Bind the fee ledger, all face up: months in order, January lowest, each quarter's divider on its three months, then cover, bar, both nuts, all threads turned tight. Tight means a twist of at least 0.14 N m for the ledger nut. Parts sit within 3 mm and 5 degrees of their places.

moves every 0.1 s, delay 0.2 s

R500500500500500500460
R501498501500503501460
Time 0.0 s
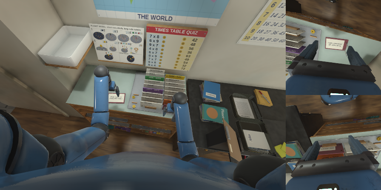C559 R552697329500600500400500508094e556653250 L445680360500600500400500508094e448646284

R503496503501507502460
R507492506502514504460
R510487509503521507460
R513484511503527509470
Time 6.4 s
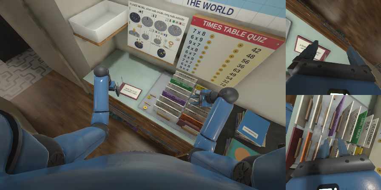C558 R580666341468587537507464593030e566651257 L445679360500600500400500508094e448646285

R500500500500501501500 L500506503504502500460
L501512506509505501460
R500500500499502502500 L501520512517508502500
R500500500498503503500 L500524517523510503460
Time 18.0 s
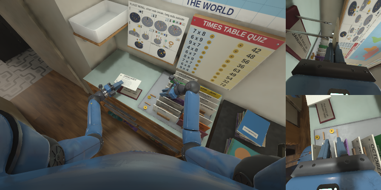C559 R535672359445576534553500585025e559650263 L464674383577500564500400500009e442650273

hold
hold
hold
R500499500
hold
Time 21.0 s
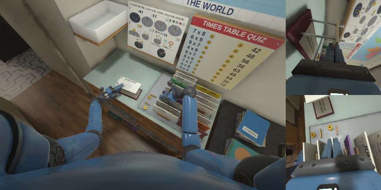C559 R535682359446576535554500584009e559651260 L464684384577500564500400500009e441648277

R500466500 L500513500500500500528
R500467500
R499469500499499500500 L501501498
R495472500498500503500 L503500495
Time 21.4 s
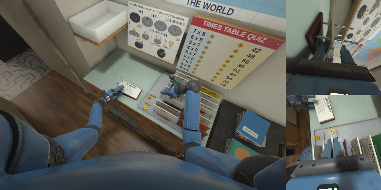C559 R535667359446576535554500584009e559650263 L464692384576500565500400500051e439646283

R491476500497501506500 L507500490
R488481501495501509500 L516500476
R485484501493501512500 L525498464501500499476
R484485501493502513500 L530491461506502498500
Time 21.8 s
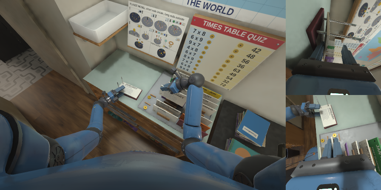C559 R532656359441574532555507584009e560649268 L467692380576500565500400500056e440647280

R483484501493502513500 L530483465511505496500
R483485501493502513500 L528474474517509494500
R483485502493502512500 L525467482523512492500
R483485503493502512500 L524463485525513492500
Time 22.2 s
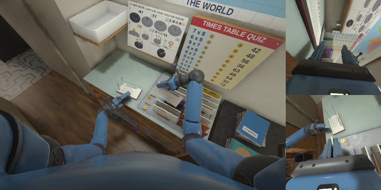C558 R524649360429565526554526580009e560647273 L479687365579490560496401489051e446652263

R483486503492502513500 L523463486525513492500
R483485502493502513500 L523463485526514491500
R484484502493502512500 L523463484526514491500
R485486502493502511500 L523465484524512492500
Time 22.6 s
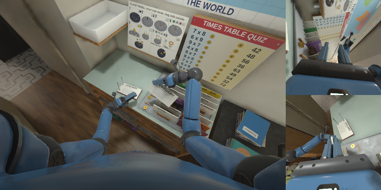C559 R517643361418553522549546574009e560646275 L490671358586461535479413455032e447651268

R485489502494502510500 L523468486520510494500
R487493501497501507500 L525471491514507496500
R490497501499501504500 L526476495508504498500
R493500501 L521483497503502499500
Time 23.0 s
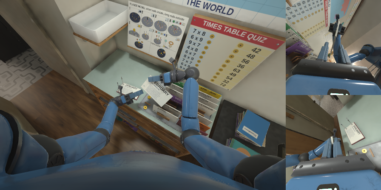C559 R510637362411540520542560568009e559646277 L502654351584445502460437434032e451648280

R496501500 L513490499500501499468
R498501500 L506496500
R499501500499500500500 L502499500500500500500
hold
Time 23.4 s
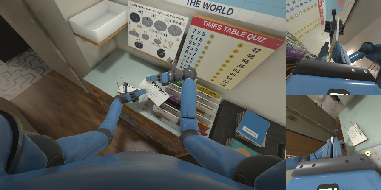C558 R507637362410539521542561568009e558646277 L509649351583444499458439433032e452648279

R500499500
hold
hold
hold
R500499500500500500520
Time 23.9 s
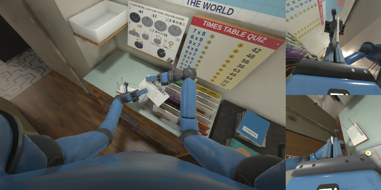C559 R507638362410539520542561567009e558646277 L509649351583444499458439433009e453648279

hold
hold
hold
hold
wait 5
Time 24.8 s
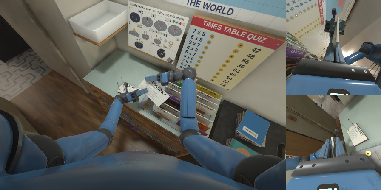C559 R507637363410539520542561567029e558646277 L509650351583444499458439433009e453648279

R503499499 L498500500
R509497497 L495502500
R520496496501500499500 L490505502499499501500
R533496495502499497500 L484509506496498501500
R543503496503499494500 L478512511491496502500
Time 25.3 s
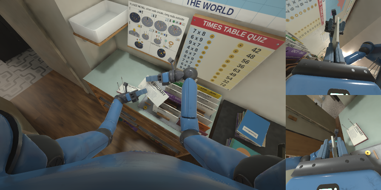C559 R510637362410539520542561567029e559646277 L507650351583444499458439433009e452648279

R550514498505498491500 L475512518486493505500
R553522500507498488496 L472512523483491506500
R555525501508498487500 L471513525482491506500
R555527501508497486500 L470513526481490506500
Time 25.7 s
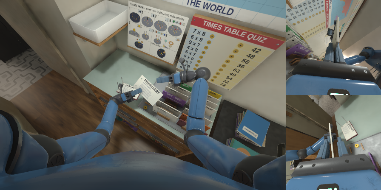C559 R527639361413546521546554571029e564645277 L499655356585449512466429439009e449649277

R555527501507498486500 L470513525481490506500
R556526501507498486500 L470513525481490506500
R556526501508498486500 L470514525481490506500
R556526502508498486500 L470514524481490506500
